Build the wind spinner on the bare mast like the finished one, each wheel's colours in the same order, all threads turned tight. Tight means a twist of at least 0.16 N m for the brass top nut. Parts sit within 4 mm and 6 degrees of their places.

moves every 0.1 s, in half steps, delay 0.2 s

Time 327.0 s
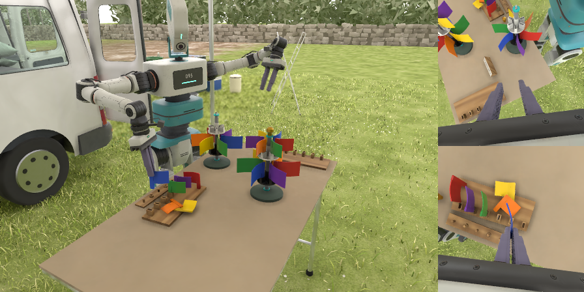C522 R427637536515599496479499402005e355564580 L560588685468591472433500574038e550558765

R513472605502464500500
R513474605502462500500
R513476605504462500500
R515476605504464500500
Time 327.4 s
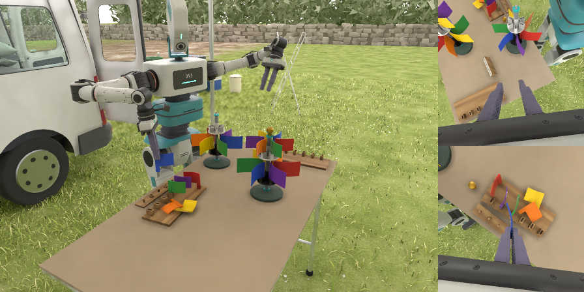C522 R430630559515599500506499400005e349566584 L560588685468591472433499574038e550558765

R519476603502464500500
R523476601502462500500
R527476598502462502500e529470482
R533476596504464500500
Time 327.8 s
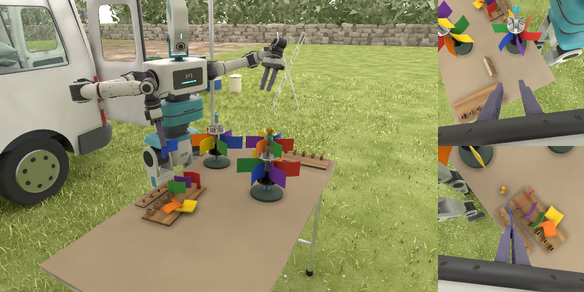C522 R434624582515599504534499406005e349565583 L560588685468591472433500574038e550558765

R538476594504464500500
R542478593502462500500
R546476589502462500500
R550476587504464500500
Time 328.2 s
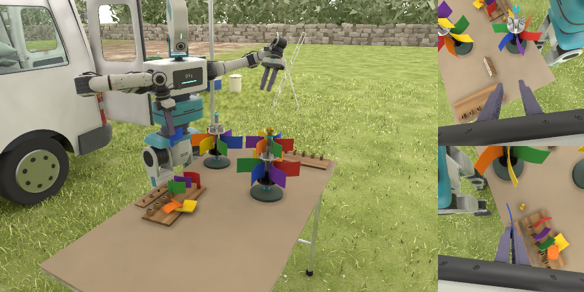C522 R442619602512599508559499419005e361556577 L560588685469591472433500574038e550558765

R554476585504464498500e599442485
R560474582504464498500
R566474582504464498500
R570476579502464498500
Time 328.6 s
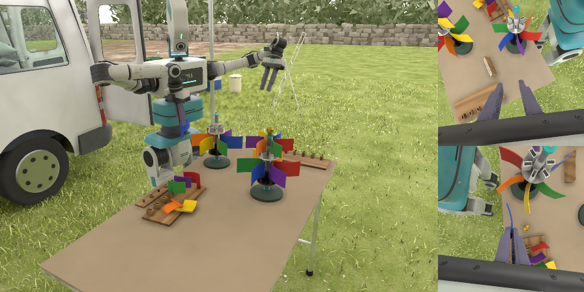C522 R453613621509599512579500438005e383543573 L560588685469591472433500574038e550558765

R571476577502464500500
R573476575504464500500e614470526
R573476573504464498500e607476535
R573478569502464498500e601486539
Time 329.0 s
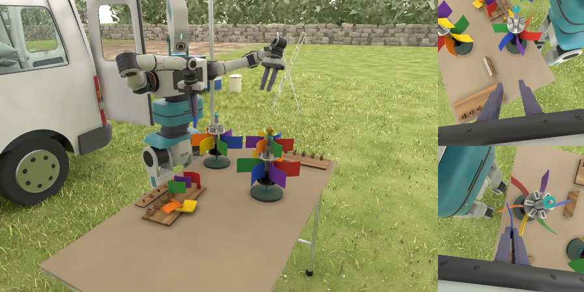C522 R467609636505599514591501460005e404536575 L560588685469591472433500574038e550558765

R573484565502464498500e597496541
R572490557502464498500e589504542
R567500546502466498500
R547516515502476498500
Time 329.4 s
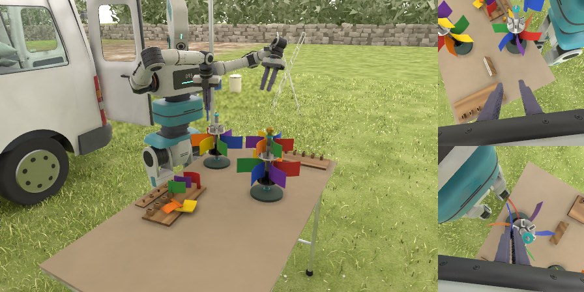C522 R485604652501599517600501490005e432533586 L560588685469591472433500574038e550558765

R525528486500488498500
R509522483
hold
hold
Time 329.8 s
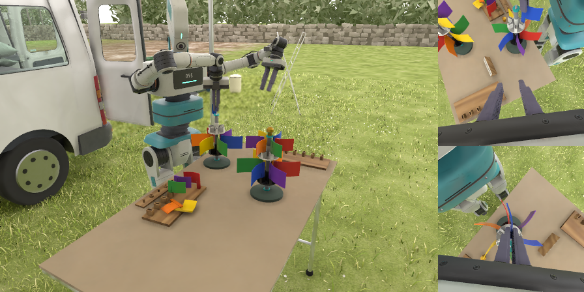C522 R492608652499599517600500502005e439537588 L560588685469591472433500574038e550558765

hold
hold
R498504498
R498508498500498500500
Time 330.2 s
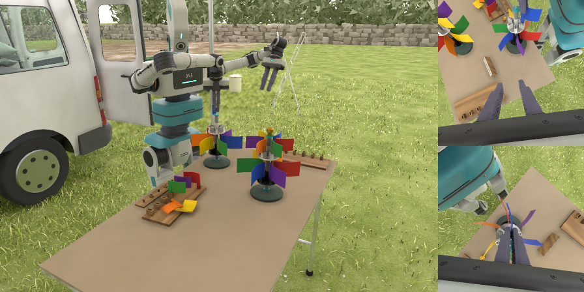C522 R492609652499599517600500502005e439537588 L560588685468591472433500574038e550558765

R498510500
R500510500
R500512500
R500512500
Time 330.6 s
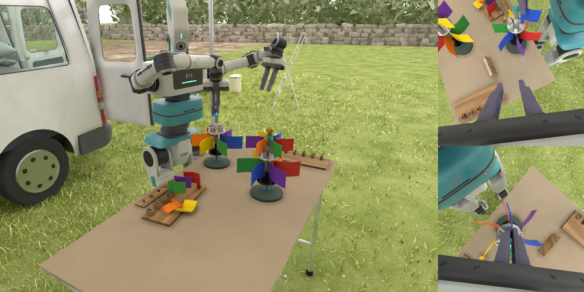C522 R491610652499599517600500503005e439538588 L560588685468591472433500574038e550558765

R500510500
R500510500
R500510500
R500510500
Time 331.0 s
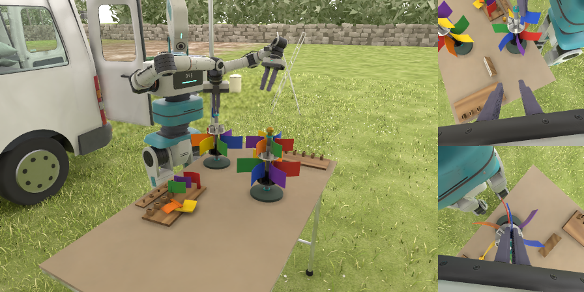C522 R491613652499599517600500503005e439539588 L560588685468591472433500574038e550558765

R500510500
R500510500
R500512500
R500510502
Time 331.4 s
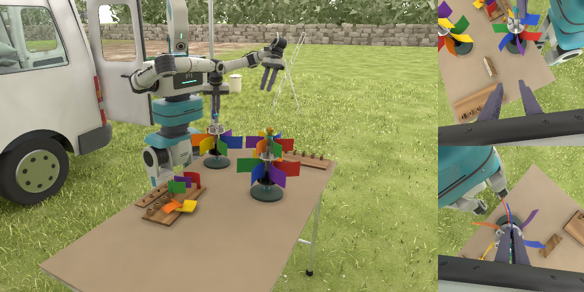C522 R491615652499599517600500503005e440540587 L560588685468591472433500574038e550558765

R500506502
hold
hold
hold
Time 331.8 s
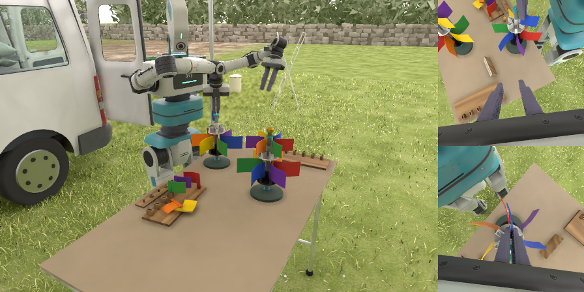C522 R491617652499599517600500503005e440541587 L560588685468591472433500574038e550558765

R500500500502500500515
hold
hold
hold
hold
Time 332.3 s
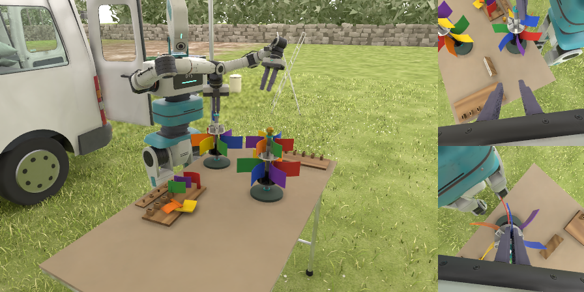C522 R491617652499598517600500503020e440541587 L560588685468591472433500574038e550558765

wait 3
R500474500500500500540
R500446498500502500540
R495428490500510502540e476464502
R491424481502518502540e466464496
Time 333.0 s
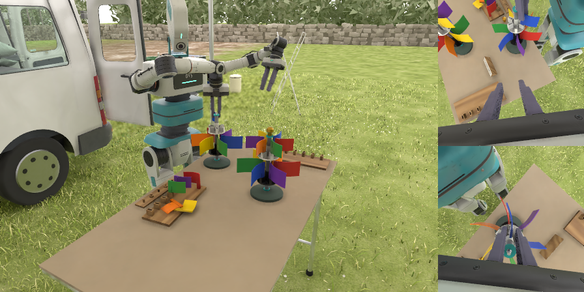C522 R492615652499598518600500503020e439540587 L560588685468591472433500574038e550558765

R488450473506526504529e461482485
R486484467508532505500e460498479
R486506465506534506500
R486514465506536506500
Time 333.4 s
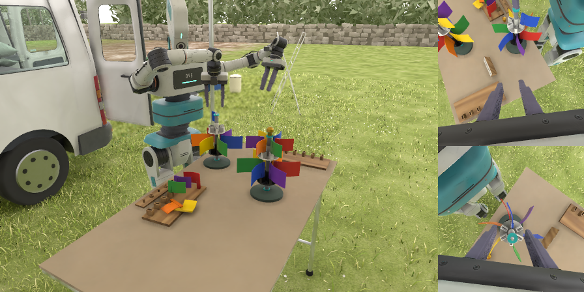C522 R490600648501598520599501490066e433534586 L560588685468591472433500574038e550558765

R486516465506536506500
R485518463506534506500
R485518463506534506500
R486518465506534506500
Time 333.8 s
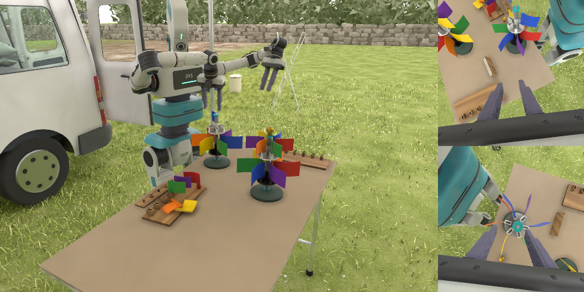C522 R486603640503597525592507460066e421537579 L560588685468591472433500574038e550558765

R486516465506534506500
R485518463507534508500
R485518463507534508500
R486516465507534508500e461504491
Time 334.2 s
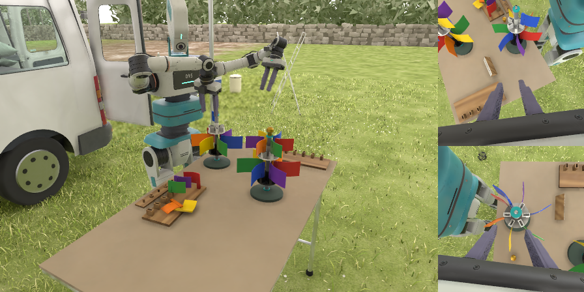C522 R483606633506596529580513441066e414539576 L560588685468591472433500574038e550558765

R486516465507534508500
R486516465507534508500
R486518465507534508500
R485518463505534508500
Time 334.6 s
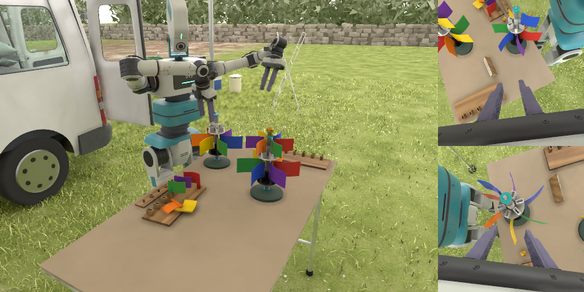C522 R480611623509594533557522421066e403542573 L560588685468591472433500574038e550558765

R485516463505534508500
R487516463507534508500
R487516463507534510500
R485518463507534510500
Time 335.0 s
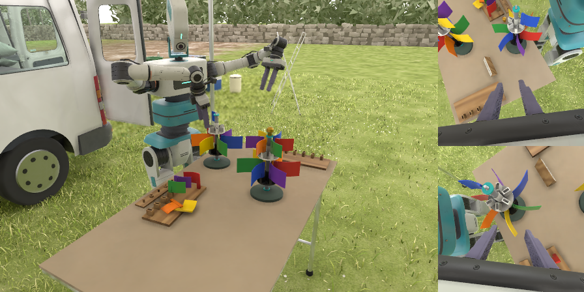C522 R476614615512593534533529410066e395545571 L560588685468591472433500574038e550558765

R486518465507532508500
R486516465507532508500
R485516463507534510500e474504502
R485518463507534510500
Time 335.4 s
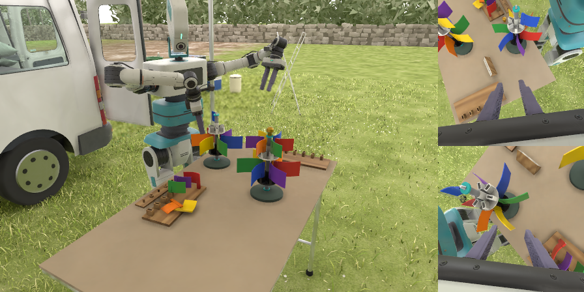C522 R473618607515592536507535407066e388549571 L560588685468591472433500574038e550558765

R487516463507534510500
R485516463507534510500
R485518463507534510500
R488516467507530510500
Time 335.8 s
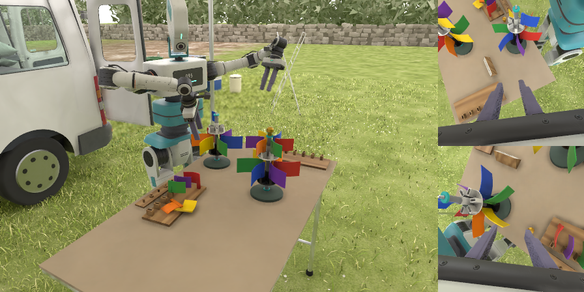C522 R470622599518591537480540411066e383550571 L560588685468591472433500574038e550558765

R493510480504518506500
R498504494
hold
hold
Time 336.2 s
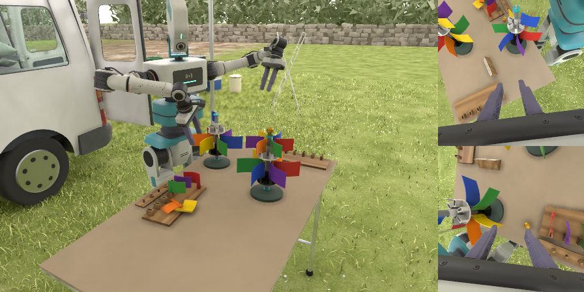C522 R468625593520591537462542418066e380552571 L560588685468591472433500574038e550558765

R493506484502514504500
R488514467505530508500
R485518461507534510500
R485518463509534511500
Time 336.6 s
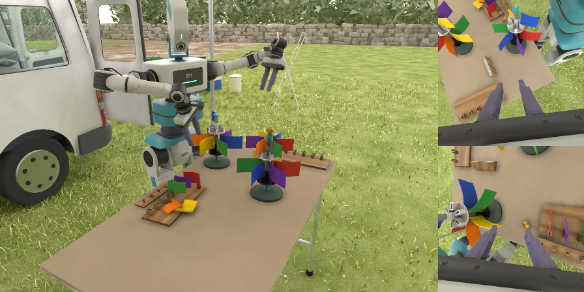C522 R467626590522591536452542423066e378553571 L560588685468591472433500574038e550558765

R485518463509534511500e488502503
R485516463507532510500
R485516463505532510500
R485518463507534510500
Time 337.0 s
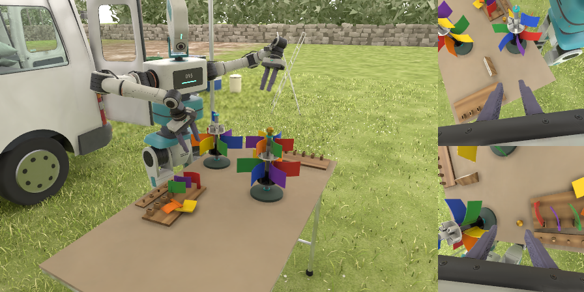C522 R463630581524590536431542441066e375554572 L560588685468591472433500574038e550558765

R485518463507534510500
R485518463507534512500e488516501
R485516463507534512500
R485518463507532510500
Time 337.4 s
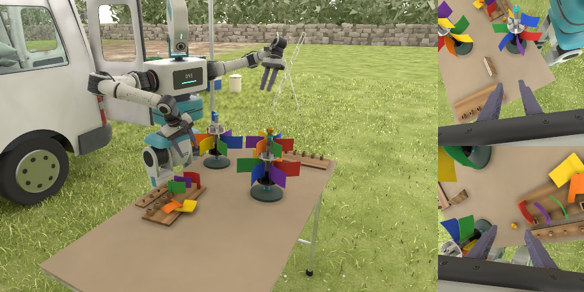C522 R460634573526590535415538464066e373557572 L560588685468591472433500574038e550558765

R485518461507532510500
R483518461507534512500
R483518461507534510500
R485518459505534510500
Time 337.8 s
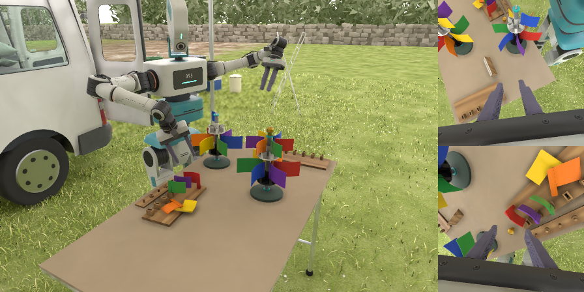C522 R457638564527590533406532490066e372559572 L560588685468591472433500574038e550558765

R485520457505534510500e494516500
R483520457505534510500
R483520457507534510500
R485520457507534508500
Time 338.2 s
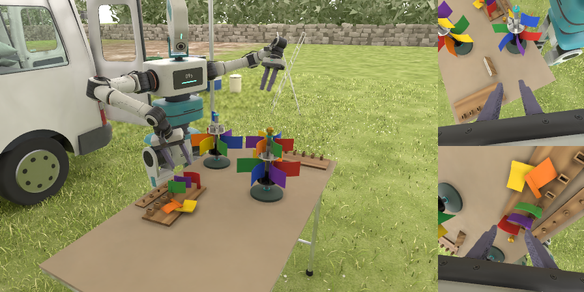C522 R453642555529591530405525517066e371561572 L560588685468591472433500574038e550558765

R483520457505534510500
R481520457505534510500
R483522457505532508500
R483524455505534508500
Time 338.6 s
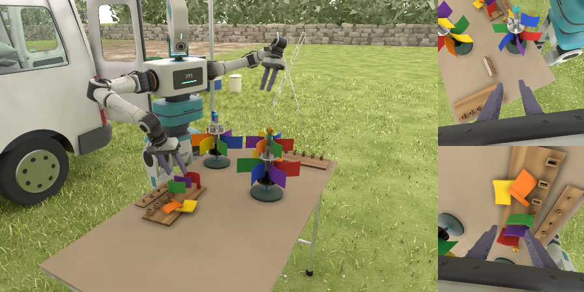C522 R449647545530592526411517542066e372563572 L560588685468591472433500574038e550558765

R483526453505534510500
R483532455505534510500
R483542455505534510500
R483552457505532508500
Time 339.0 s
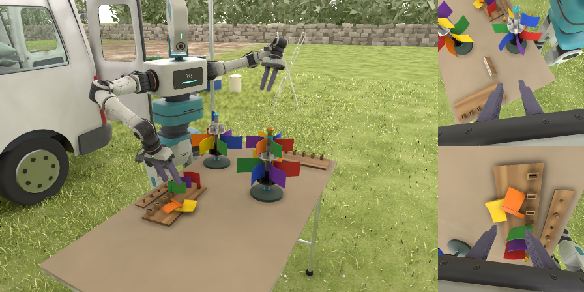C522 R445653535530593522424509565066e375565571 L560588685468591472433500574038e550558765

R490554471502522506500
R495550484500510504500
R500530494
hold
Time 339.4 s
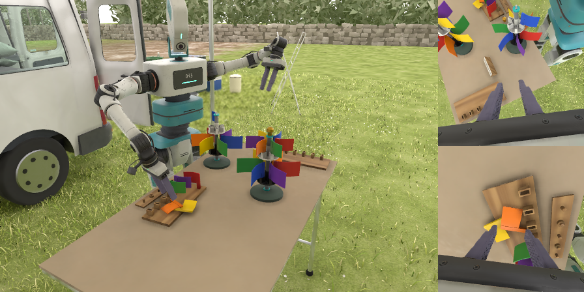C522 R443664529529594520436504577066e381570569 L560588685469591472433500574038e550558765

hold
hold
R502512498504500502500
R506522496508500503500
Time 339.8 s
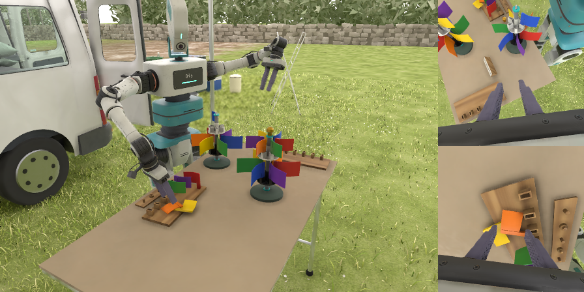C522 R443665529529594519436504577066e381570569 L560588685468591472433500574038e550558765

R506516498506498502500
hold
hold
hold
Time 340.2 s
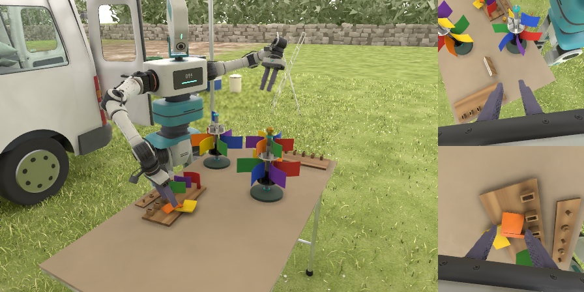C522 R444669528528593524435500576066e386573568 L560588685468591472433500574038e550558765

hold
R500502500
R500506500
R500510500
R500512500
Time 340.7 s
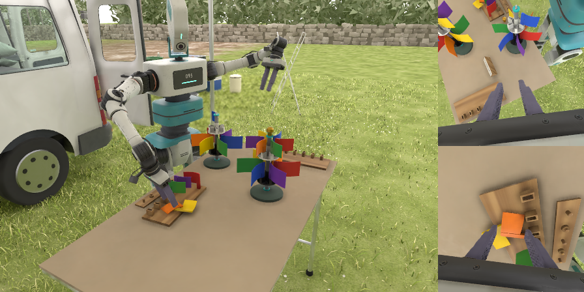C522 R444669528528593523435500576066e387573568 L560588685468591472433500574038e550558765

R500512500
R500510500
R500510500
R500510500
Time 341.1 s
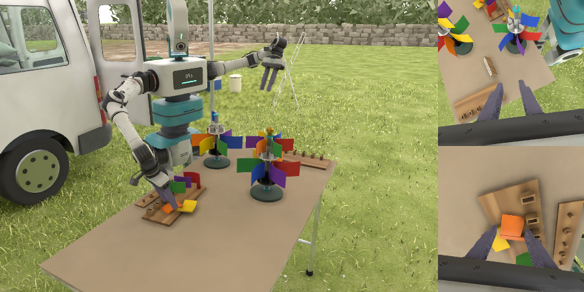C522 R444672528528593523435500576066e387575568 L560588685468591472433500574038e550558765

R500510500
R500512502
R500512502
R502510500
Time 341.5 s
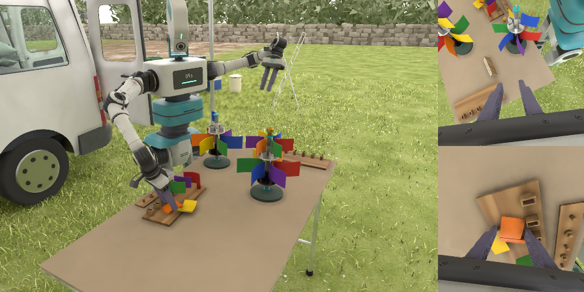C522 R444674528528593523435500576066e388576568 L560588685468591472433500574038e550558765

R502506498
hold
R498502500
hold
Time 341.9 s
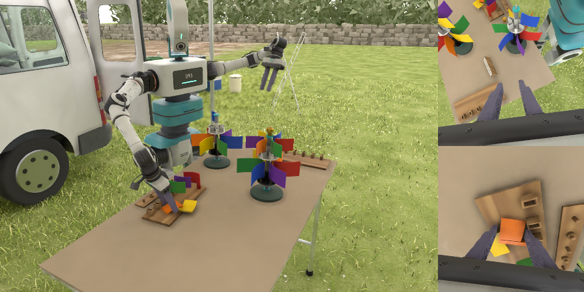C522 R444675528528593523435500576066e389577568 L560588685468591472433500574038e550558765

hold
R500500500500502500460
R500500500500502500460
R500498500500500500460
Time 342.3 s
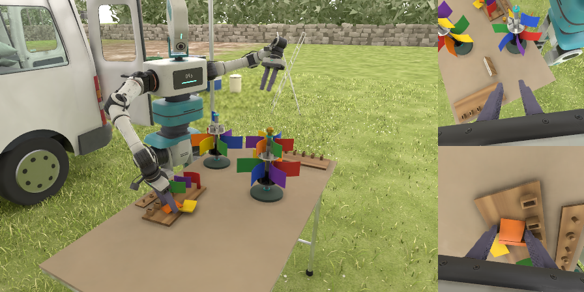C522 R444676528528593523436500577066e389577568 L560588685468591472433500574038e550558765

hold
R500500500500500500460
R500500500500500500490
R500500500500500500490
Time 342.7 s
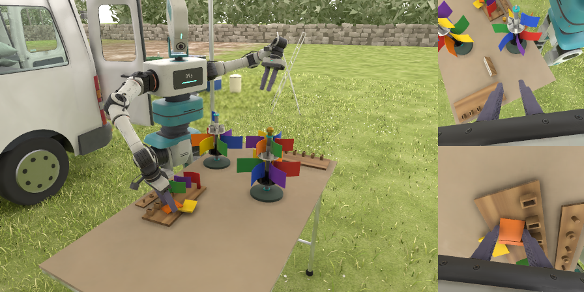C522 R444675528528593523436500577054e389577568 L560588685468591472433500574038e550558765

R500500500500500500490
hold
hold
hold
hold
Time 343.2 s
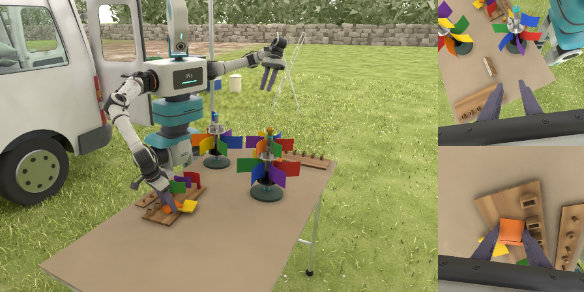C522 R444675528528593523436500577054e389577568 L560588685468591472433500574038e550558765

hold
hold
hold
hold
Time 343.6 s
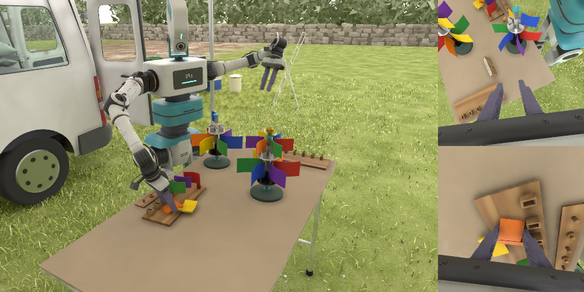C522 R444675528528593523436500577054e389577568 L560588685468591472433500574038e550558765

hold
hold
R500474500
R500446500
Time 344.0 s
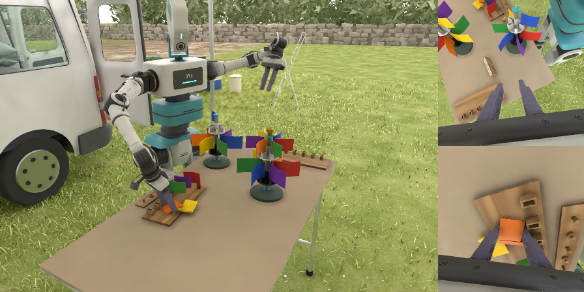C522 R444675528528593523436500577054e389577568 L560588685468591472433500574038e550558765

R500418500500498498500
R500402502502494494500
R502396502503486488500
R504402504503480482500
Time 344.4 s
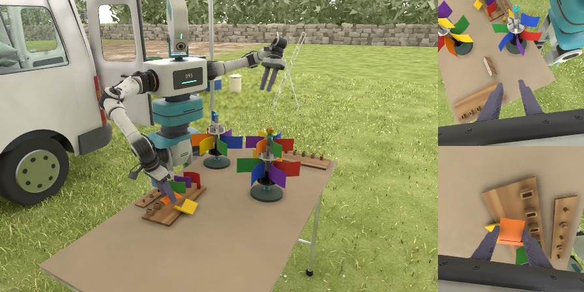C522 R444659528530593523435502576054e382569569 L560588685468591472433500574038e550558765

R511418511502478476500
R518436523500478472500
R525450536496480470500
R529458548494480470500
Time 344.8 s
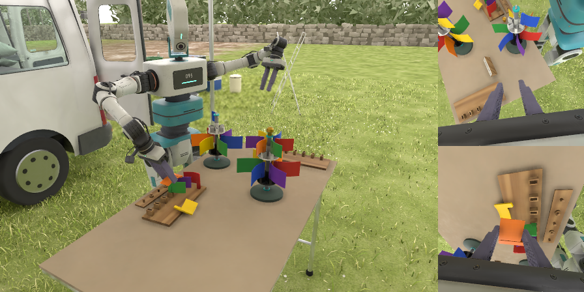C522 R445642530539587529426512566054e377566570 L560588685468591472433500574038e550558765

R534462556494482470500
R538466560494484468500
R538468564494484468500
R539468566492484468500
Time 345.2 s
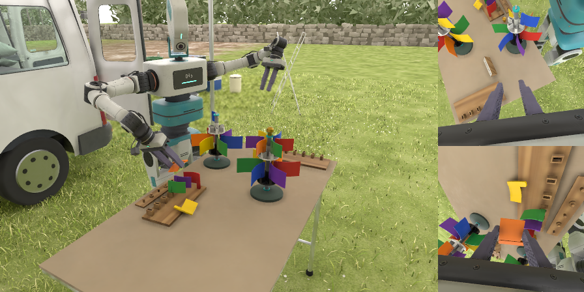C522 R453632543556577531422535552054e364566574 L560588685468591472433500574038e550558765

R541470569492484468500
R541472571492484468500
R541472571492484466500
R541472571492484466500
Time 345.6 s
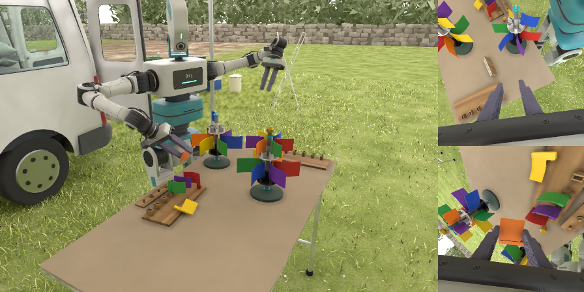C522 R462625558569564534428557539054e356568579 L560588685468591472433500574038e550558765

R541470573492486468500
R541472573490486469500
R541472573490486469500
R541472573492484468500
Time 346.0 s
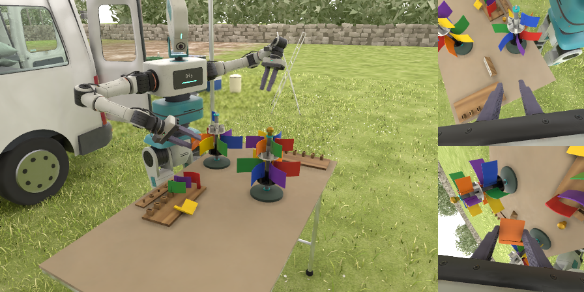C522 R472619574579549538440576526054e353570581 L560588685468591472433500574038e550558765

R539472575492484468500
R539472575490486469500e513502489
R539474577490486469500
R540474579490486469500
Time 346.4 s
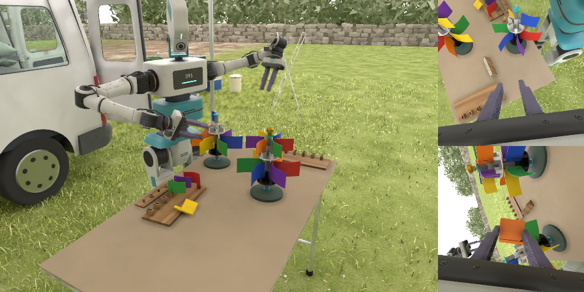C522 R481612591584532545458590515054e354571580 L560588685468591472433500574038e550558765

R538480582490484469500
R536482584490484467500
R534490590490486469500
R530498590492488472500
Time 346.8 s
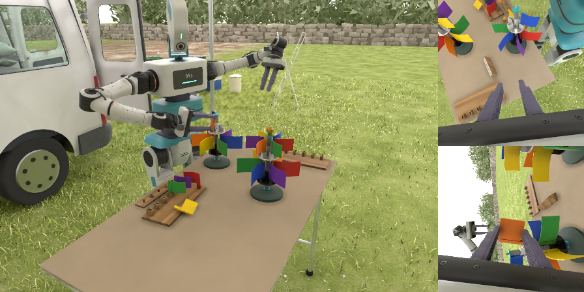C522 R489608609584515553480598504054e361575576 L560588685468591472433500574038e550558765

R519512573495492480500
R507524550497496490500
R502518526
hold
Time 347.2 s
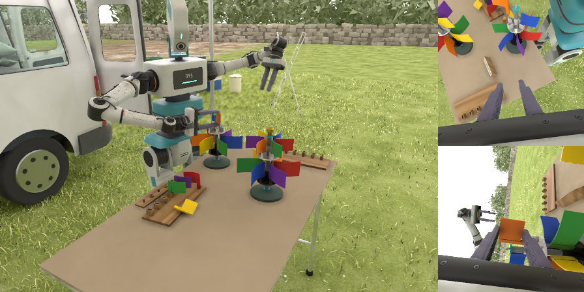C522 R494610625582505557495600499054e368584575 L560588685468591472433500574038e550558765

hold
hold
hold
R500502500500492496500
R500502502501486492500e524502492
